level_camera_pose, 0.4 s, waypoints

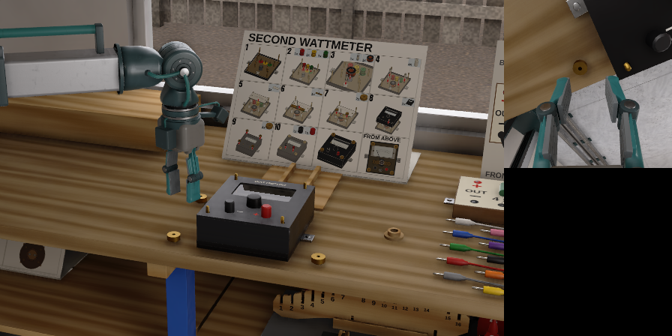R -119 601 1373, 1 100 0, 74 0 -67, 38. Base. Camera 702, 0 38 93, 100 -1 0
R470650593501600500574500433038 B500500500

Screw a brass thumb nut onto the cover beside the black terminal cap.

R465668593500600500599500486038
